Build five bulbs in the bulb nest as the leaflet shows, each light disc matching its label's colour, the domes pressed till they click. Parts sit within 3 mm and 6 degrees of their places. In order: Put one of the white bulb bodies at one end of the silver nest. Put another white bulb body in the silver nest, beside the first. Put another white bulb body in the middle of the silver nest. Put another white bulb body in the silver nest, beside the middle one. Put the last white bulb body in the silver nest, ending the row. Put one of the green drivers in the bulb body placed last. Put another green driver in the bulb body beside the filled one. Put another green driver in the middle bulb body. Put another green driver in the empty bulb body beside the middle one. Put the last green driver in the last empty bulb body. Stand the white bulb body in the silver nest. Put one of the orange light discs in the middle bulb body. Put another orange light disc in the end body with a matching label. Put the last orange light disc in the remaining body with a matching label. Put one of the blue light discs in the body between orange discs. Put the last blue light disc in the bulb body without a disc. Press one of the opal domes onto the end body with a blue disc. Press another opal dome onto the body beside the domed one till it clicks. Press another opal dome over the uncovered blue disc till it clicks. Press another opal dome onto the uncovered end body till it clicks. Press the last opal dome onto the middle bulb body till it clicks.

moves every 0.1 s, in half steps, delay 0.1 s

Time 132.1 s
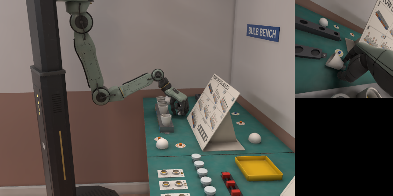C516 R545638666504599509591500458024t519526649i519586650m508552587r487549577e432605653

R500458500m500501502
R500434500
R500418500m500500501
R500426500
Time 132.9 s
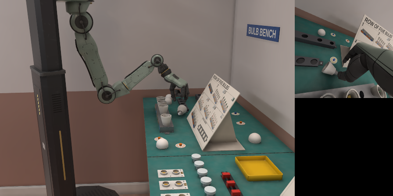C516 R545617666505599509591500458024t519526649i519586650m508552589r487549579e440604655

hold
Rt500499500i500502500m500500501
Rt500491502i501511502m499501511
Rt500477502i505525502m498517541
Rt501471500i509532499m498543555
Rt501471497i507524497m499569545
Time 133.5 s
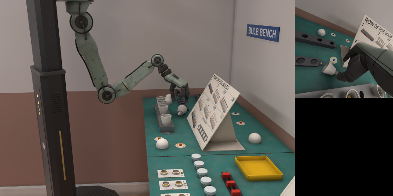C516 R545617666504599509591500458040t519517650i521599652m507553605r487549579e440604655

Rt501481497i507515497m502550520
Rt500490498m503530503
Rm502513499
Rm501508500
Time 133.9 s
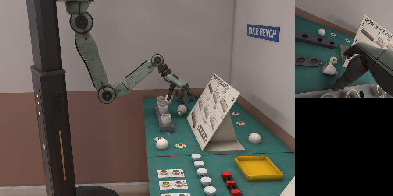C516 R545617666504599509591500458115t520488648i530625649m508617650r487549579e440604655

hold
hold
R506500513492498506500t500506501i500499500m500498500
R512498525480498510500t500509501i500495501m500494500
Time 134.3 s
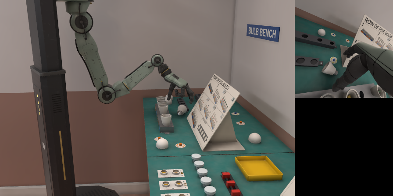C516 R545617666505599509591500458115t520487648i531625649m508626650r487549579e440604655

R513498528473500512500t500511501i500492501m500491500
R510500525470500513500t500511500i500491500m500490500
R509500522468500514500t500511500i500490500m500489500
R510500520468500514500t500511500i500490500m500489500
